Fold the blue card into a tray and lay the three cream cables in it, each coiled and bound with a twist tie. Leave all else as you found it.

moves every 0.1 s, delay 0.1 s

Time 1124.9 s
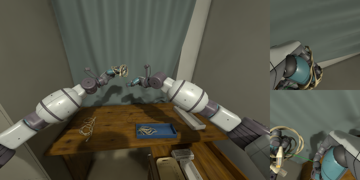C522 R484557411407535506512517598000t523551633i528565635m509555579e615576315 L481528411596471500500500400000t522451655i530432656m507444652e366586299 E500523

hold
hold
hold
hold
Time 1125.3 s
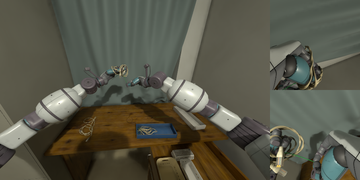C522 R484557411407536506512517598000t523551633i528565635m509555579e615576315 L481528411596471500500500400000t522451655i530432656m507444652e366586299 E500523

hold
hold
hold
hold
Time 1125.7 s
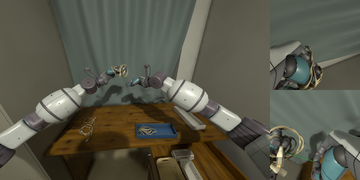C522 R484557411407536506512517598000t523551633i528565635m509555579e615576315 L481528411596471500500500400000t522451655i530432656m507444652e366586299 E500523

hold
hold
Rt502505497i501495497m500500501
Rt501497499i500503499m500499507
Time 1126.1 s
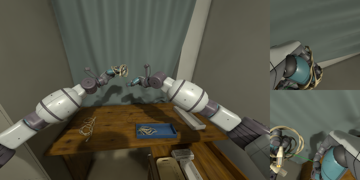C522 R484557411407536506512517598000t523551633i528565635m509555579e615576315 L481528411596471500500500400000t522451655i530432656m507444652e366586299 E500523

Rt501488500i499512500m500498510
Rt500486502i498514501m500500508
Rt500487501i498513501m499501508
Rt500494500i499505500m499501505
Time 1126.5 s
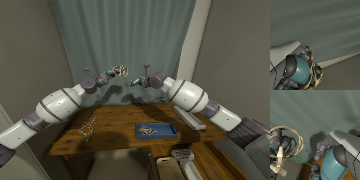C522 R484557411407536506512517598005t524540634i526577636m509554588e615576315 L481528411596471500500500400000t522451655i530432656m507444652e366586299 E500523

hold
hold
Rt500501500
hold
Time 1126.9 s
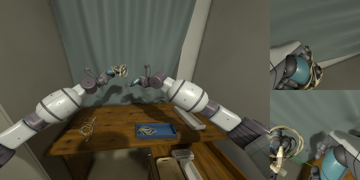C522 R484557411407536506512517598011t524536634i526580635m508555592e615576315 L481528411596471500500500400000t522451655i530432656m507444652e366586299 E500523

hold
hold
hold
hold
R503503500500500505500
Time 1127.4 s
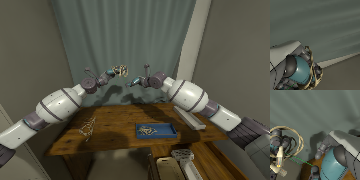C522 R484557411407536506512517598010t524537634i526580635m508555592e615576315 L481528411596471500500500400000t522451655i530432656m507444652e366586299 E500523

R507508500500500512500
R510513501500500517500
R509513501500500518500
R505513500500500518500
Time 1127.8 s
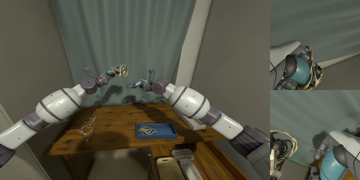C522 R486559411402519506509518598010t524537634i526580635m508555592e617584311 L481528411596471500500500400000t522451655i530432656m507444652e366586299 E500523

R500513500500500519500e498532487
R497513500500500519500
R495512501500500518500
R494513501500500518500
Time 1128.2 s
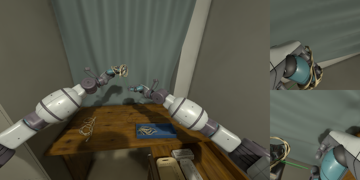C522 R486563411400494506504520598010t524537634i526580635m508555592e617597306 L481528411596471500500500400000t522451655i530432656m507444652e366585299 E500523

R494512501500500519500
R494513501499501519500
R493512500500501518500
R495510500500500513500
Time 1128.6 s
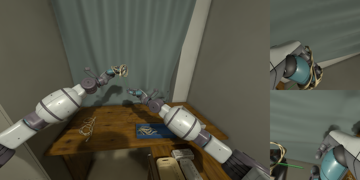C522 R484567411405469506499521598010t524537634i526580635m508555592e610610302 L481528411596471500500500400000t522451655i530432656m507444652e366585298 E500523

R498505501500500507500
hold
hold
hold
